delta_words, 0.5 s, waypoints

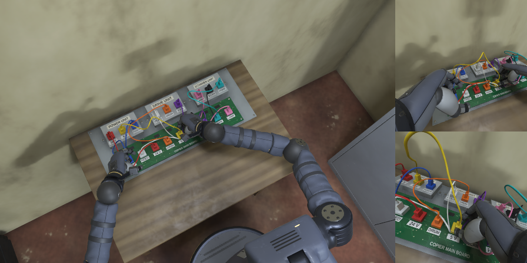R -28 1442 537, -33 93 -13, -41 -2 91, 5, tips 15 32 124, 17 60 126, 6 45 66, -10 42 59, -22 41 52. L -186 1330 386, 49 83 27, 47 1 -88, 27, tips 15 -18 124, 15 -76 125, 7 -43 75, -10 -40 66, -21 -39 60. Base. Camera 1489, 2 94 35, 100 -3 0

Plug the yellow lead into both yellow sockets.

R right 13 up 21 away 6 ccw 1 tipleft 1 open 24t500484500i499517499m500498509r500499506l501498509 L right 22 up 15 near 25 open 2t500501500i500499500m500500500r500500500l500500499 B500500500
